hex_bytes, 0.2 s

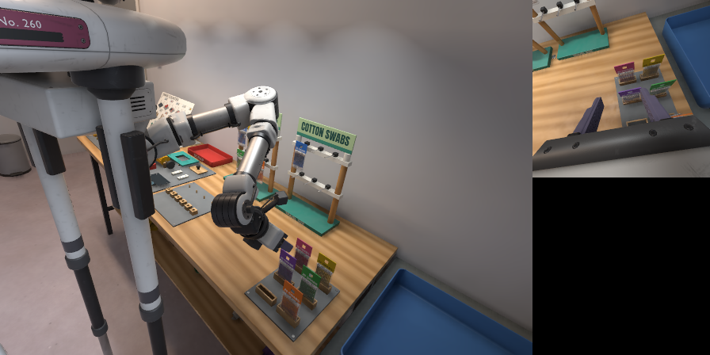R 74 444 529, 50 71 50, 70 1 -71, 65. Base. Camera 1404, 4 45 89, 100 -10 0

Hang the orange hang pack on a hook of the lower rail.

63297476D80080080068F800800800
